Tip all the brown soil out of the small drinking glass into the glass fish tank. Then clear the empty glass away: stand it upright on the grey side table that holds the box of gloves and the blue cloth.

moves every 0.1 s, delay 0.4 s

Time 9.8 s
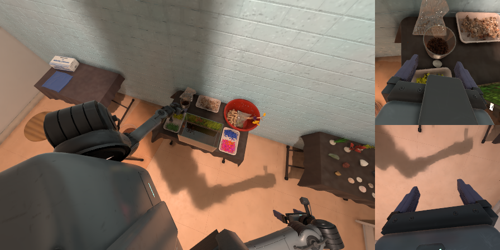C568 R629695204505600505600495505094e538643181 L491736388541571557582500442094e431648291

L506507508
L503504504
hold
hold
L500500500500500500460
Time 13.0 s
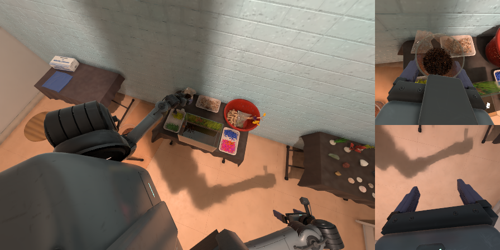C568 R629695204505600505600495505094e538643181 L502696382541571558581500442080e423647279

L528499455501510499500
L528500455501509499500
L527500457500509500500
L526499459500509500500
L521499468500507500500
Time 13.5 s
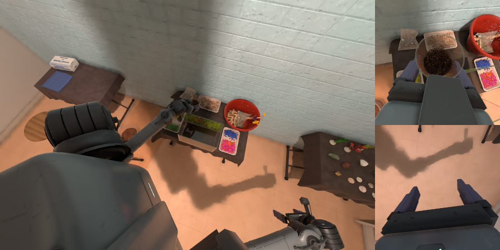C568 R629695204505600505600495505094e538643181 L515688360548571552573500432080e421646270

L514500478500505500500
L507499489
L502499497
hold
hold
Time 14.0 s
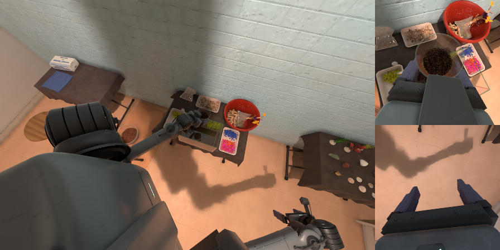C568 R629695204505600505600495505094e538643181 L529688337555571544562500421080e422646265

hold
L500499500505504501500
L500499500510508503500
L499499500515513505500
L500498500519517507500
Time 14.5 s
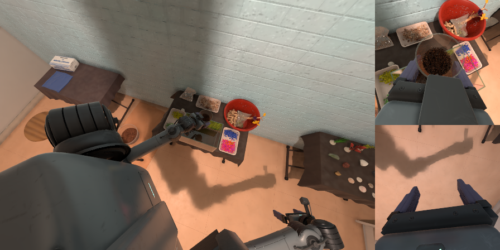C568 R629695204505600505600495505094e538643181 L529688336556571544561500421080e422646265

L501498500522518508500
L501497500523518508500
L501497500524518509500
L501498501524517509500
L501498501524516509500
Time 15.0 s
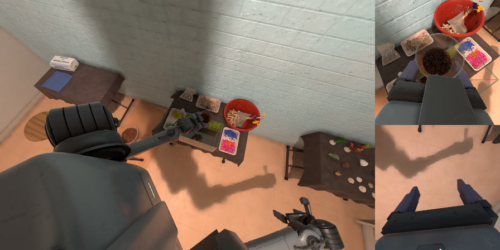C568 R628695204505600505600495505094e538643181 L529688336560564548541527413080e414644274

L500498501524516509500
L500498501524514510500
L501498501524513510500
L502498500523512509500
L501497500523511508500
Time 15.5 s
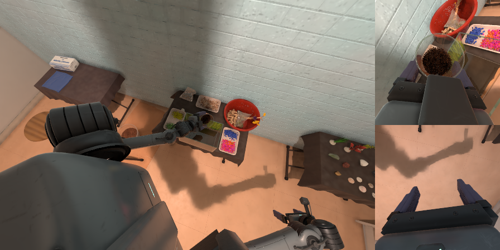C568 R629695204505600505600495505094e538643181 L530687337568550554501572431080e408641284

L500497500522510508500
L501498501520509508500
L501498501518507508500
L501499500517506507500
L500499500516505506500
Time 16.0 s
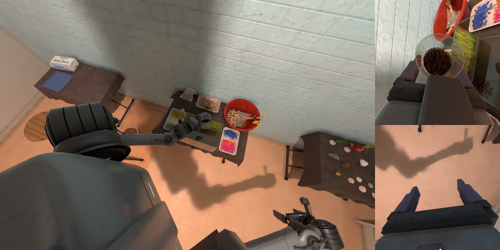C568 R629695204505600505600495505094e538643181 L530686337573537557475593472080e407640291

L500499500515505506500
L500498501515505506500
L501498501515504506500
L501498501515504506500
L500499499515504506500
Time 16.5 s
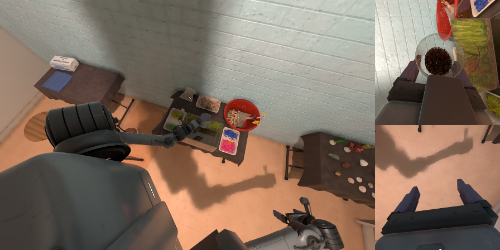C568 R629695204505600505600495505094e538643181 L530685337575529559462592503080e407639295

L500499500514503506500
L500499500514502506500
L501498501514502506500
L501498500514503506500
L500499500514503506500
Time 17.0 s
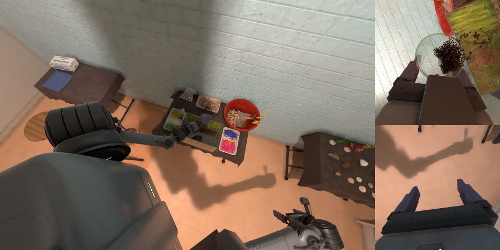C568 R629695204505600505600495505094e538643181 L531685337577521560453582532080e409640297

L499498501514502506500
L500499500514502506500
L501499500514501506500
L500499500514501506500
L500499500514501506500
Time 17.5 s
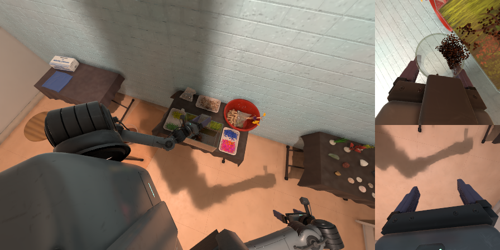C568 R629695204505600505600495505094e538643181 L531684337578513561446562557080e411640299

L500498501514501505500
L500498500513501505500
L500499499510501504500
L500500500507500503500
hold
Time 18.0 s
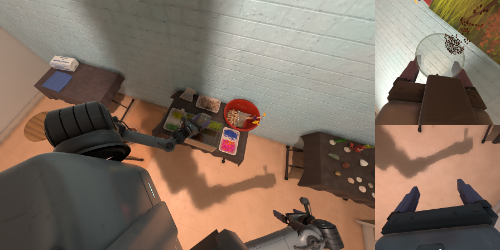C568 R629695204505600505600495505094e538643181 L531683337579506562442540571080e413641300

hold
hold
hold
hold
hold
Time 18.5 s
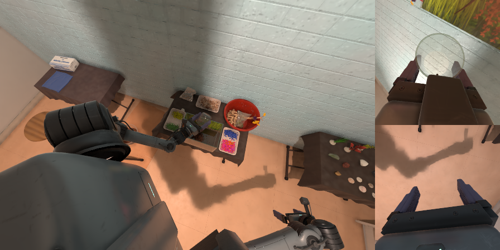C568 R629695204505600505600495505094e538643181 L531683337579501561440526576080e414641300

hold
L500499500495500498500
L500499501488499495500
L500499501481498492500
L499499500476497489500
L499499500473497488500
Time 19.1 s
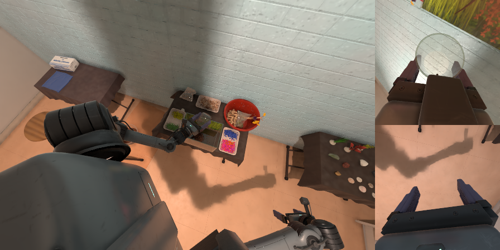C568 R629695204505600505600495505094e538643181 L531683337579503561441532574080e414641300

L499499500471496488500
L498500501471495487500
L496500502472494487500
L494501504473491487500
L492501505473489487500
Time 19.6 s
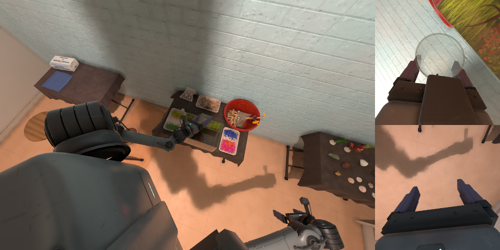C568 R629695204505600505600495505094e538643181 L530683337577516562447570548080e409640298

L491501505473489487500
L489501506474488487500
L486502509475486487500
L482502511476485487500
L476501514478483486500
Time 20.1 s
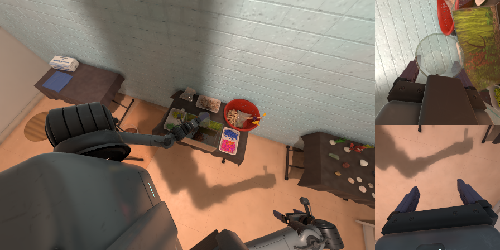C568 R629695204505600505600495505094e538643181 L527683339572531562465593494080e405639293

L471501517480480486500
L468501519481479487500
L468501520481478487500
L468501520481478486500
L467502519481478486500
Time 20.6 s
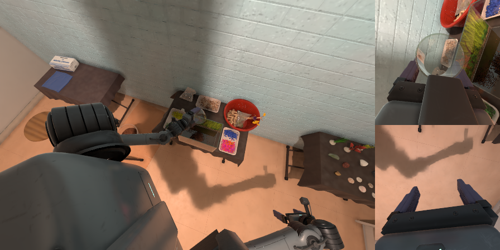C568 R629695204505600505600495505094e538643181 L515684346561542567499585447080e400637286

L466502520483477486500
L465502521485476486500
L464502521486476486500
L463503521487475485500
L463503522488474485500
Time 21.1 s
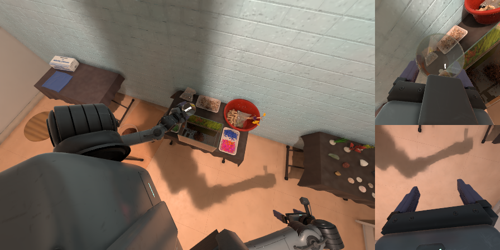C568 R629695204505600505600495505094e538643181 L497685357544554572545556431080e397636277

L463503521488474485500
L465502520489475486500
L467502519489477487500
L473502515491482489500
L481502510494487493500
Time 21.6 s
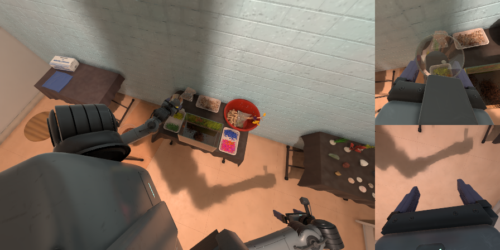C568 R629695204505600505600495505094e538643181 L477687369524563573586521453080e398636270

L490501505497493497500
L498500501
hold
hold
hold
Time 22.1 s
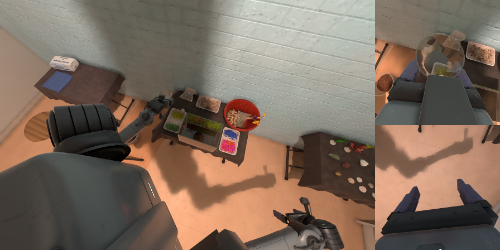C568 R629695204505600505600495505094e538643181 L464688376514571569598501480080e402638267

B498502500
B495506500
B491510500
B487515500
B483519500
B480523500
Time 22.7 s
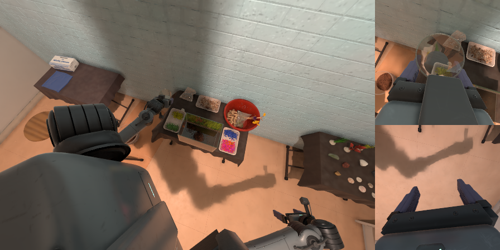C568 R629695203505600505600495505094e537643181 L464689376514571569598501480080e402638267

B477526500
B473530500
B470533500
B467537500
B465540500
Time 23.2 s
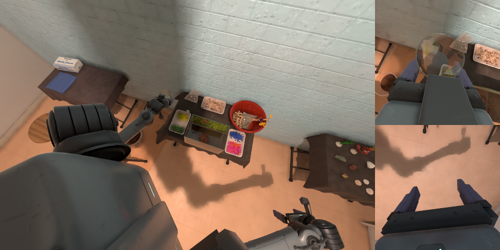C568 R629695204505600505600495505094e538643181 L464688376514571570598501480080e402638267

B463543500
B460545500
B458547500
B457548500
L499500500500500499500 B455550500
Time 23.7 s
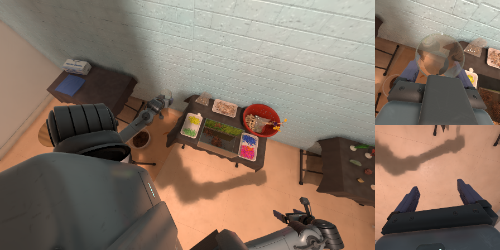C568 R629695204505600505600495505094e538643181 L464688376514571570598501480080e402638267

B454552500
B453554500
B452554500
L500499501 B452554500
B452554500
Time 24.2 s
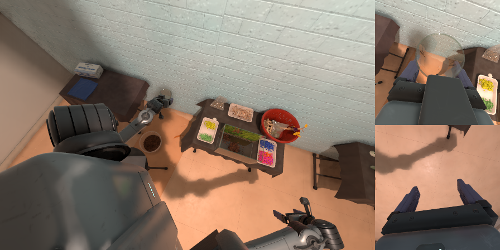C568 R629695204505600505600495505094e541643180 L464689376514570569598500480080e406638265

B452553500
B453553500
B454552500
B455551500
B457549500
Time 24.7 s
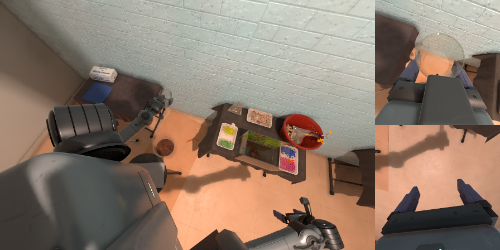C568 R629695204505600505600495505094e538643181 L464688376514570569598500480080e402638267

B459547500
B460544500
B462542500
B465540500
B468537500
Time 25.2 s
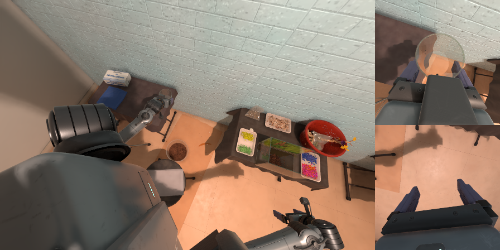C568 R628695204505600505600495505094e541643180 L464688376514570569598500480080e405638266

B471533500
B474529500
B477526500
B480522500
B484518500
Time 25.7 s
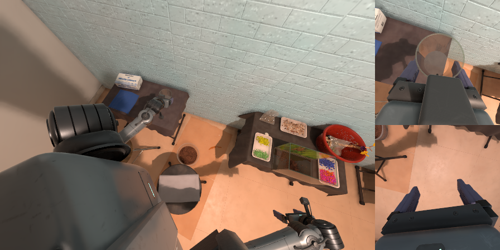C568 R628695204505600505600495505094e540643180 L464688377514570569598500480080e404638266

B487514500
L502500499 B491510500
B495506500
hold
hold
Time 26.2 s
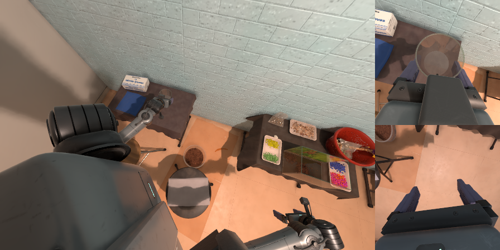C568 R628695204505600505600495505094e538643181 L464688376514570569598500480080e402638267

hold
hold
hold
hold
hold
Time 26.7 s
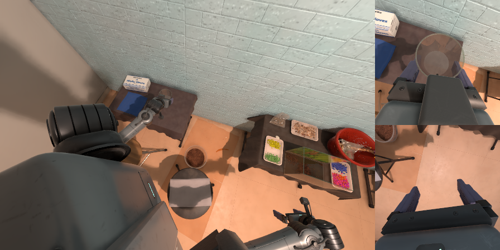C568 R629695204505600505600495505094e538643181 L464688376514570569598500480080e402638267

L501511501
L501524502
L503536503
L503545503
L504549503
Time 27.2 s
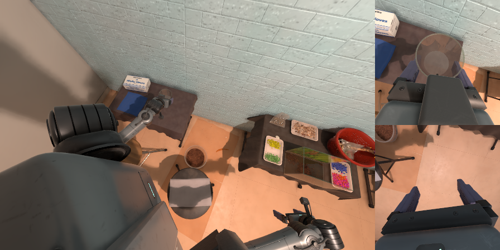C568 R629695204505600505600495505094e538643181 L464692377514571569598500480080e403638267

L503550503
L503549503
L502547503
L501542502
L501536501
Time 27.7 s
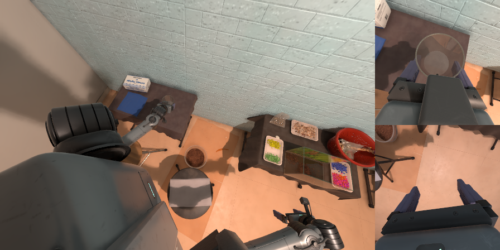C568 R629695204505600505600495505094e538643181 L466718378514570570598500480080e411643271

L501530500
L500524500
L500516500
L500510499
L500506500
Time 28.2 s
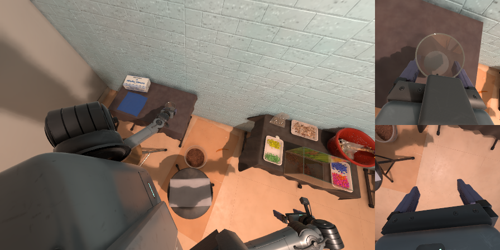C568 R629695204505600505600495505094e538643181 L467738379514570570598500480080e421647278

L499504500
L499502500
hold
hold
L500500500500500500500
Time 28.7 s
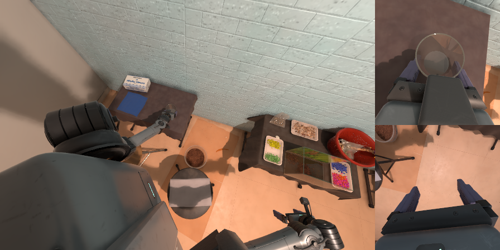C568 R629695204505600505600495505094e538643181 L467743379515570570598499480080e424647281

hold
hold
hold
L500500500500500500514
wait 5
L500499498
L499498494500500501500
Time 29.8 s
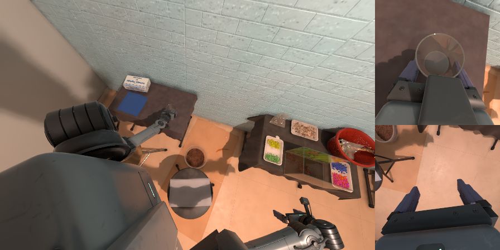C568 R629695204505600505600495505094e538643181 L467743379515570570598499479094e424647280

L497495488499499501500
L496491483
L495486479
L495481476499500500500
L495476475
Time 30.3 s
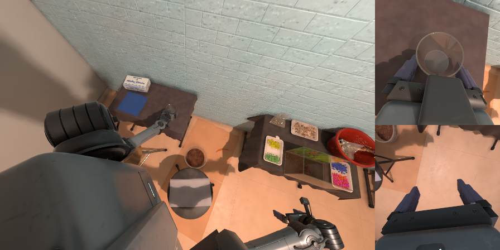C568 R629695204505600505600495505094e538643181 L466741376514571569598500480094e422647278

L495471473498500501500
L495468472497500501500
L495467472497500501500
L495470474497500501500
L496477480
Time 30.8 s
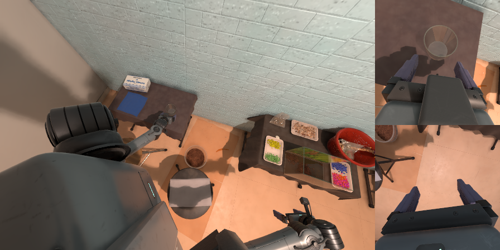C568 R629695204505600505600495505094e538643181 L463728361513573567598500480094e413643263

L498485488499500500500
L500493495
hold
hold
hold
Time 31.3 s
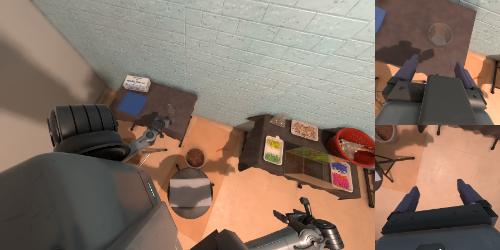C568 R629695204505600505600495505094e538643181 L461716351512576564598500480094e405636251

hold
hold
hold
hold
hold
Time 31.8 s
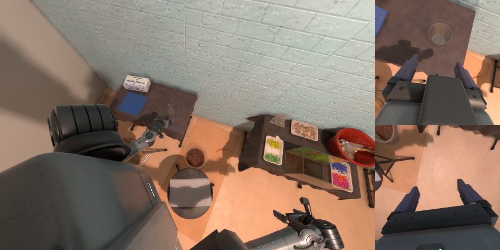C568 R629695204505600505600495505094e538643181 L461715351513576564598500480094e405636251

hold
hold
hold
hold
hold
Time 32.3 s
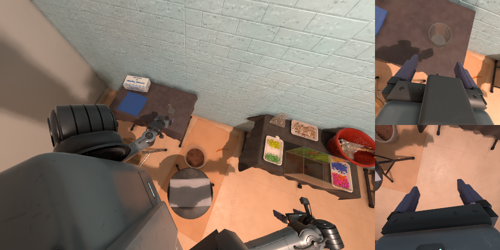C568 R629695204505600505600495505094e538643181 L461715351513576564598500480094e405636251

done
